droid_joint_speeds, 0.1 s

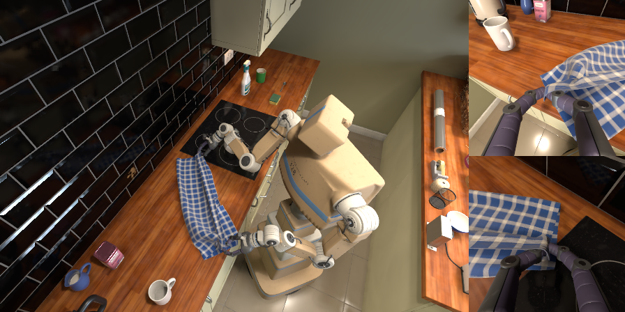R joints 46 -14 85 105 -13 -91 19, 451 -506 958, 73 -1 -68, -2 -100 0, 0, tips 0 -4 145, 0 7 147. L joints 10 4 -26 116 1 -70 99, 492 112 1007, 77 -26 -59, -32 -95 0, 0, tips 0 4 146, 0 -7 147. Torso joints 590. Camera 625 515 2165, -24 -60 -77, -94 34 3

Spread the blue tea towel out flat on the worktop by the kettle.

[0.02, 0.00, 0.25, 0.02, -0.07, -0.09, -0.25, 1.00, 0.000, 0.000, 0.000, 0.000, 0.000, 0.000, -0.07, 0.12, -0.15, 0.08, 0.18, -0.13, 0.02, 1.00, 0.000, 0.000, 0.000, 0.000, 0.000, 0.000, 0.000]
